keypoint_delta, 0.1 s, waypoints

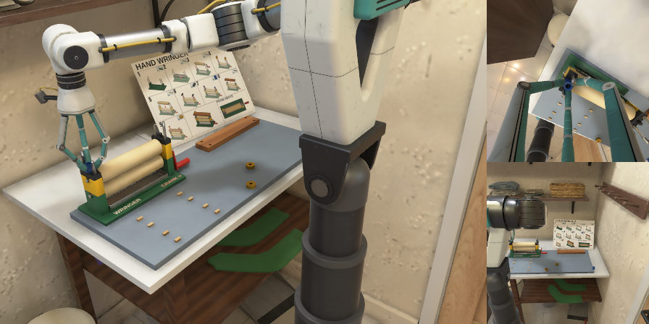R -388 540 959, -2 100 1, 62 0 79, 14, tips 0 -13 199, 12 7 199, -11 7 199. Base. Camera 706, -1 49 87, 100 3 0

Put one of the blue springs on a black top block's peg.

R500501500508500511491500488t500510497i487492495m512493496 B500500500
